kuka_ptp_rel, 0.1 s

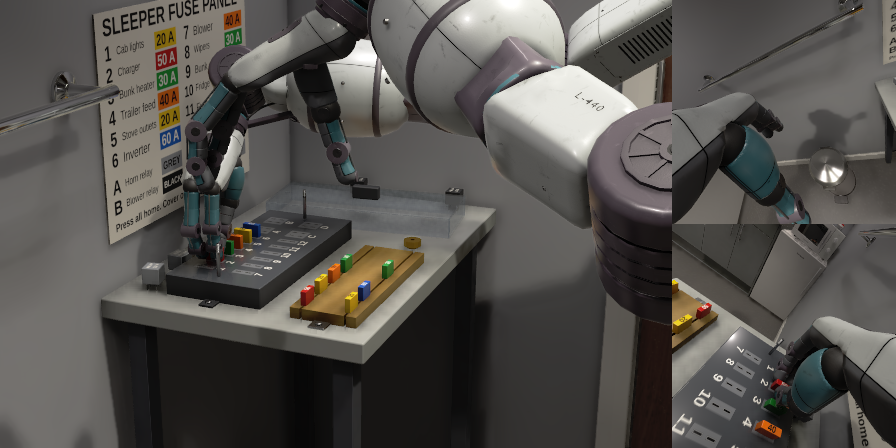R joints 52 29 -13 48 69 -83 -80, 794 -406 875, 4 4 -100, 39 92 5, 5, tips 21 46 152, 33 71 155, 10 71 154. L joints 68 28 -61 109 34 -95 63, 681 5 1101, 0 0 -100, -100 0 0, 119, tips 21 13 152, 30 -130 154, 6 -130 154. Torso joints 568. Base. Camera 626 1117 1408, 0 -95 -31, -100 1 -1

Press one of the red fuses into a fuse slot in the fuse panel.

R: GRIP(11.9)
R: SET_thumb({thumb_x 0.0, thumb_y -2.2, thumb_z 0.2})
R: SET_index({index_x 0.1, index_y 1.7, index_z -0.2})
R: SET_middle({middle_x -0.1, middle_y 1.7, middle_z -0.2})
